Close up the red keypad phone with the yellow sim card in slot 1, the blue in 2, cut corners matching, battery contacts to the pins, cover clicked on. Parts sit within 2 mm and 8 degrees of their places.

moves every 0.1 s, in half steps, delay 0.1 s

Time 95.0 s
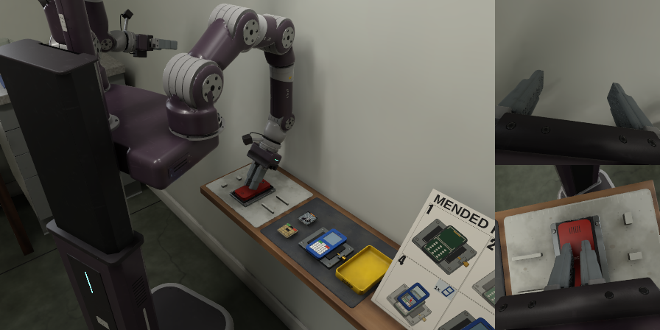C535 R502698502458584465436500577014e519581513 L432618601575529560566474430094e390537542

hold
hold
hold
R499512498
R499502498
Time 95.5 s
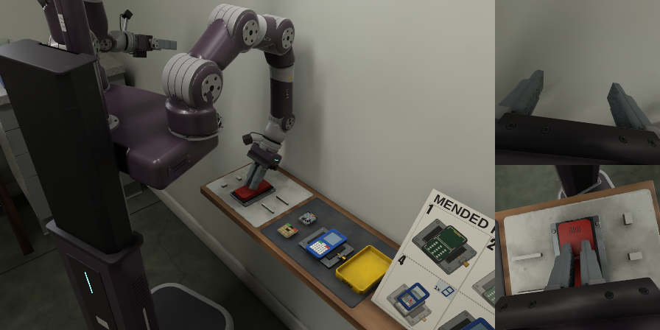C535 R502698502458584465436500577014e519582513 L432618601575529560566474430094e390537542

R499492498
R499482498
R499478498
R498480497502500499540
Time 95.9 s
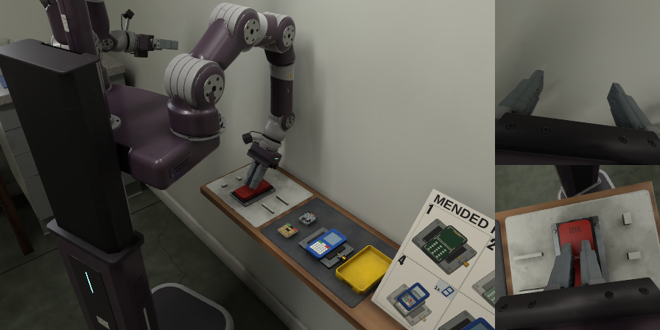C535 R502696503459584465436500577014e518579513 L433618602575529560566474430094e390537542

R500488497
hold
hold
hold
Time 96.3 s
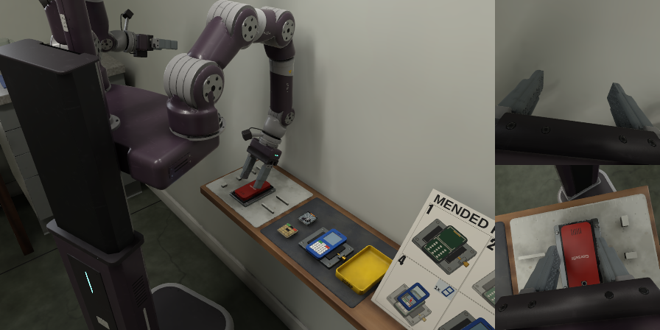C535 R502694502459585466436500577054e518576513 L433618601575529560566474430094e390537542

hold
hold
R487478489500500500526
R479458481
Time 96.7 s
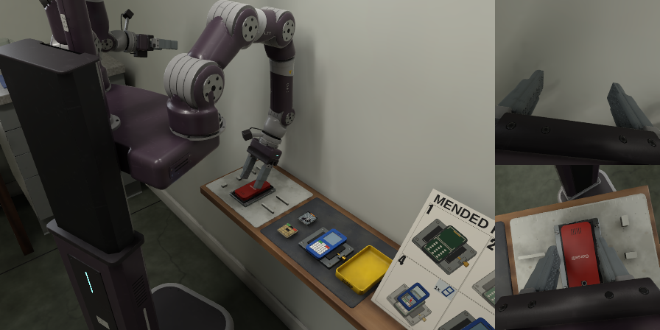C535 R502693502459584466436500577054e518576513 L433618601575529560566474430094e390537542

R473444475
R469438473
R469440473
R475452479
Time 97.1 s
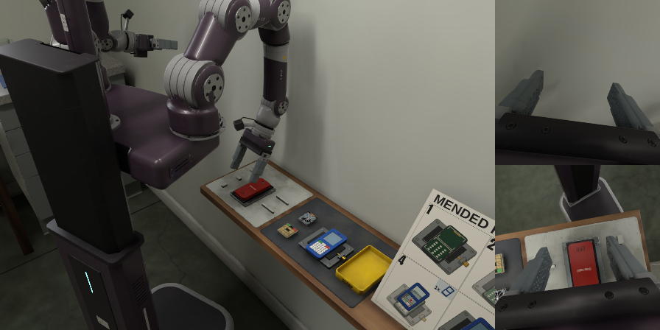C535 R496681497460585466436500577080e514565510 L433618601575529560566474430094e390537542

R486472488
R495490493
hold
hold
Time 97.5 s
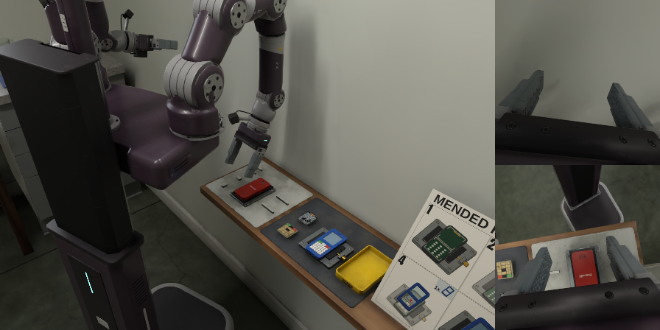C535 R494676495459585466436500577080e512558508 L433618601575529560566474430094e390537542

hold
hold
hold
hold
